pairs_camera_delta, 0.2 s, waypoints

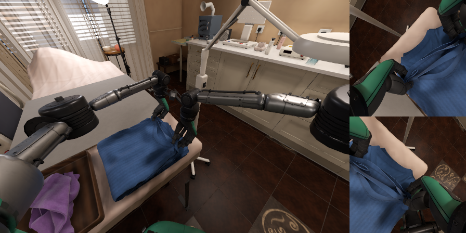R 1 110 518, -55 82 16, 58 24 78, 4, tips 13 39 124, 22 57 125, 4 58 125, -13 52 122, -27 53 109. L -106 14 620, -60 76 24, -59 -22 -78, 5, tips 18 -39 123, 21 -59 126, 4 -59 124, -13 -54 122, -27 -56 109. Base. Head 12 35. Camera 1292, -3 -74 -68

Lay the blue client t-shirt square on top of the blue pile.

R: position x=+6 y=+1 z=+5 rotation rx=-0.5 ry=-0.3 rz=+0.4 grip=-3 thumb thumb_x=+3 thumb_y=+14 thumb_z=-5 index index_x=-2 index_y=-9 index_z=-3 middle middle_x=+0 middle_y=-3 middle_z=-2 ring ring_x=+0 ring_y=+0 ring_z=+0 little little_x=+0 little_y=+1 little_z=+0 | L: position x=+6 y=+1 z=+5 rotation rx=-0.5 ry=-0.3 rz=+0.4 grip=-5 thumb thumb_x=-1 thumb_y=-12 thumb_z=-4 index index_x=+0 index_y=+9 index_z=-3 middle middle_x=+0 middle_y=+3 middle_z=-1 ring ring_x=+0 ring_y=-1 ring_z=+0 little little_x=+0 little_y=+0 little_z=+0 | base forward=+0 left=+0 turn_left=+0.0
